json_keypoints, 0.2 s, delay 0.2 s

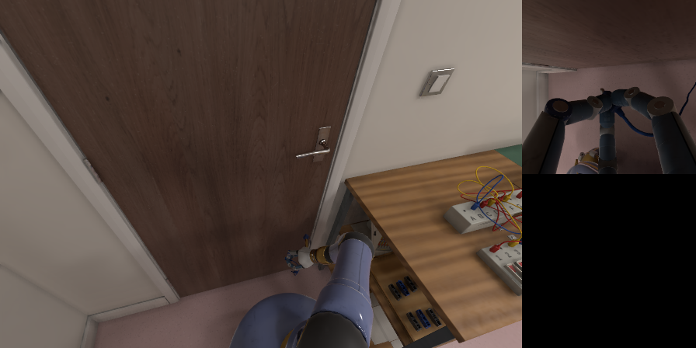R 503 -142 419, 43 56 -71, -44 -56 -71, 3, tips 0 -5 143, 11 5 145, -11 4 145. Base. Head -15 44. Camera 20 130 1509, 70 -19 -69, -26 -97 0
{"arm": {"points": [451.0, -209.1, 503.7, 508.2, -135.8, 426.9, 498.0, -148.7, 410.5], "thumb": [0.0, -5.1, 142.6], "index": [11.3, 4.6, 145.0], "middle": [-11.0, 3.6, 145.5]}, "base": [0.0, 0.0, 0.000], "head": [-0.263, 0.765]}

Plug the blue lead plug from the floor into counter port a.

{"arm": {"points": [451.1, -209.2, 504.0, 510.8, -132.7, 431.3, 495.6, -152.0, 406.8], "thumb": [0.0, -1.7, 140.8], "index": [-20.7, -3.5, 122.0], "middle": [23.0, -4.3, 119.5]}}
